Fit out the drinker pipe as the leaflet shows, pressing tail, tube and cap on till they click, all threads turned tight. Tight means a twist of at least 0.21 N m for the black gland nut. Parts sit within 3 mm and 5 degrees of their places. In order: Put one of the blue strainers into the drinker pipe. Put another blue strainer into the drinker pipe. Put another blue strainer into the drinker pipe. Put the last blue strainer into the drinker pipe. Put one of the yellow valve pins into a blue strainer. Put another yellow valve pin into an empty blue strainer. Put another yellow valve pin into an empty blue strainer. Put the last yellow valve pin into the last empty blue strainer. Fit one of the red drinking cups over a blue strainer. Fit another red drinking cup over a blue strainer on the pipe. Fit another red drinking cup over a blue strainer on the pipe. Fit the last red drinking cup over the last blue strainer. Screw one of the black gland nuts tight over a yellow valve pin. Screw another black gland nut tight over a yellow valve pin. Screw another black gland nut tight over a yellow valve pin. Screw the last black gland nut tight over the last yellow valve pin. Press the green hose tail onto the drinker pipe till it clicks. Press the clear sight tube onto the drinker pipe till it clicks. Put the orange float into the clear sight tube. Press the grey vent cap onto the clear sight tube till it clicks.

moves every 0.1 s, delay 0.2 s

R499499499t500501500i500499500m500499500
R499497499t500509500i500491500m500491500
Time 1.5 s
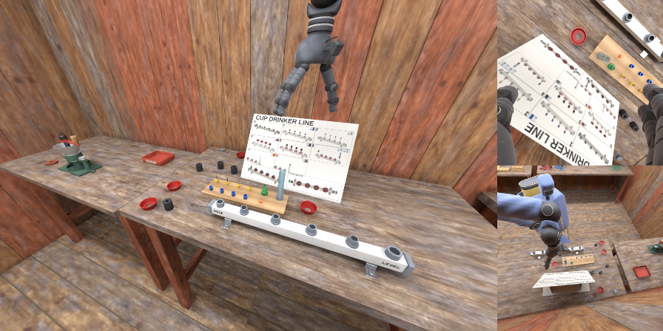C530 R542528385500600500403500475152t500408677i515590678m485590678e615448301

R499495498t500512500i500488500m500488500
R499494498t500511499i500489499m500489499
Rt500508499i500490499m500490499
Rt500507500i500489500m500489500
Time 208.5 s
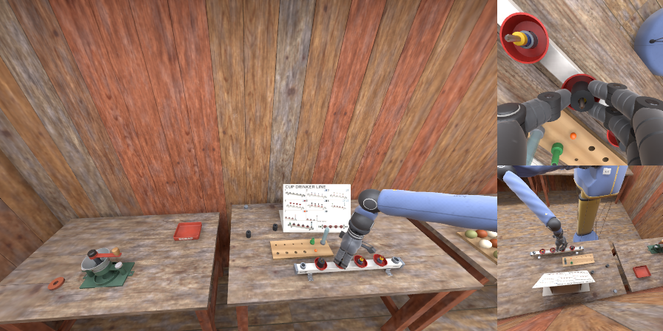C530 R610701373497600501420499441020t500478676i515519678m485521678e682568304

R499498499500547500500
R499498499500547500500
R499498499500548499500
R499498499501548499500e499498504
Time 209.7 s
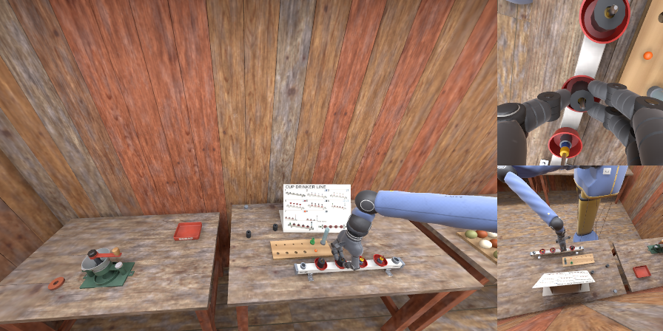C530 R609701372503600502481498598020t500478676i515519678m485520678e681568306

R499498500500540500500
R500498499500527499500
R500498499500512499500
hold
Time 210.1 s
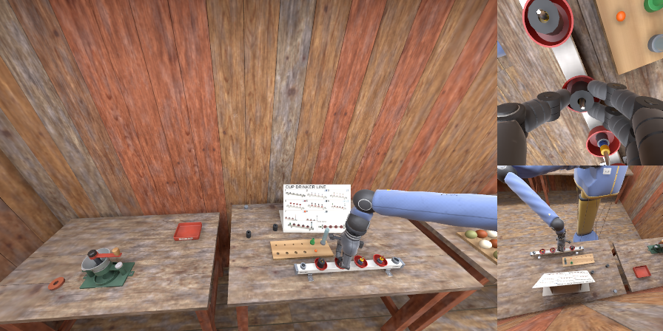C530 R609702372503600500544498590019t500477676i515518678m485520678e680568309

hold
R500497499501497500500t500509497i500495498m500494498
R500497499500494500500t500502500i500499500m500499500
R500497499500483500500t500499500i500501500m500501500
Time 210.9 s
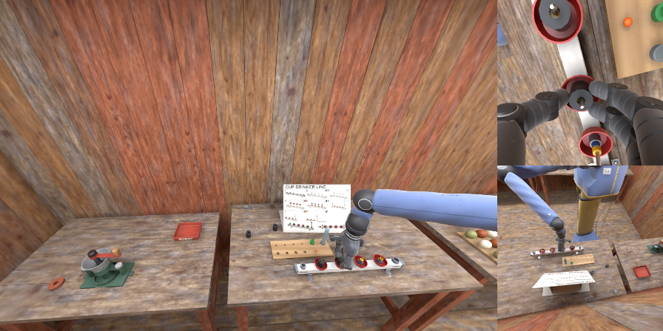C530 R609701372503600501518498598024t500475677i515521678m485522678e680568308

R500499499500453500500t500499500i500504500m500502500
R500498499500453500500
R500498499500453500500m500501500e503497496
R499498499500453500500m500501500
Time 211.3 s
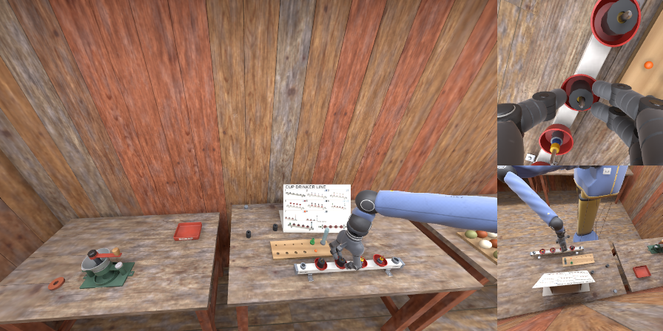C530 R609701372502600503451499587031t500472677i515525678m485526678e681569306

R499498500500452501500
R500499499500453500500
R500499499500453500500
R499498499500453500500
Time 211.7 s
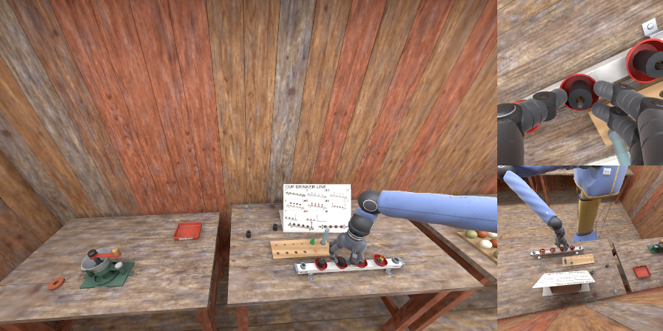C530 R610701372499600503406498534032t500472677i515526678m485527678e682568304

R499498500500453500500
R499498500500453500500e499498503
R499499500500453500500
R499498500500453500500
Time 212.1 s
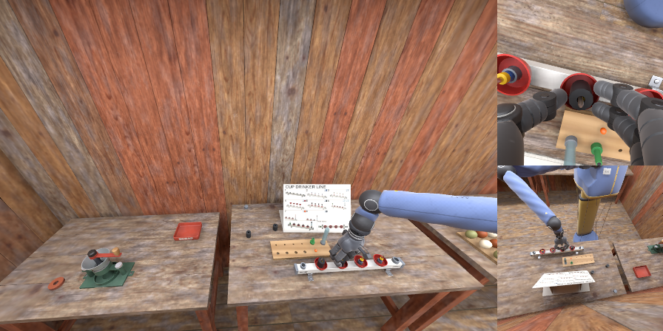C530 R610701372498600502406499466032t500472677i515526678m485527678e682568304

R499498498500453500500
R498498499500452500500
R498499499500452500500e498498506
R499499499500451500500
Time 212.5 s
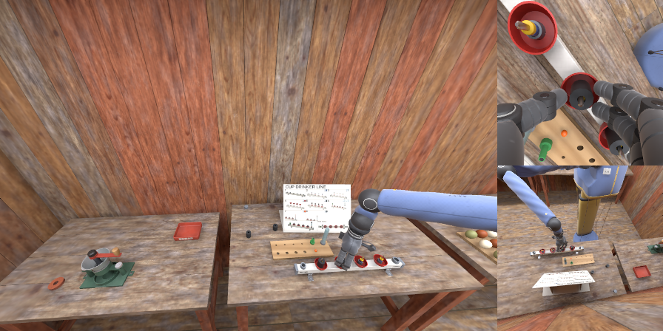C530 R609701373497600500450499413032t500472677i515526678m485527678e682568305

R499498500500450500500
R498498498500451500500
R498498499500451500500
R498498499500453500500e498498506
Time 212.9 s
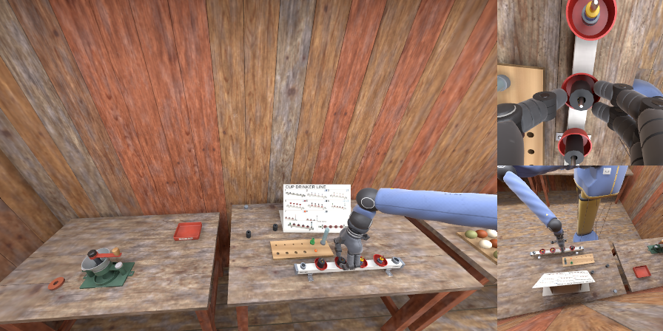C530 R609701373498600498521499402032t500472677i515526678m485527678e681567307

R499498498500457500500
R499498498500466500500
R499499498500482500500
R499499499500495500500
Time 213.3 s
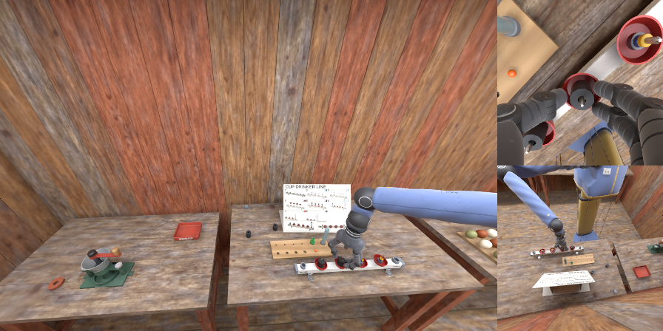C530 R609701372500600497580498440032t500472677i515526678m485527678e680567309

hold
hold
R500498500500502500500t500506500i500494500m500495500
R501498500500504500500
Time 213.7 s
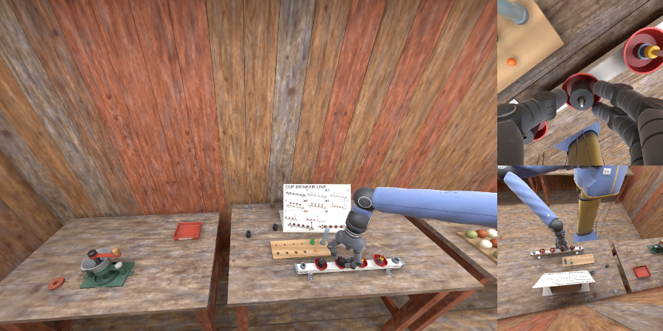C530 R609701372500600497583498444032t500472677i515526678m485527678e680567309

R501499499500505500500t500506500i500494500m500495500
R500499499500506500500t500501500i500494500m500495500
R500499499500512499500i500494500m500500499
R500499499500521499500t500503499i500499499m500499499
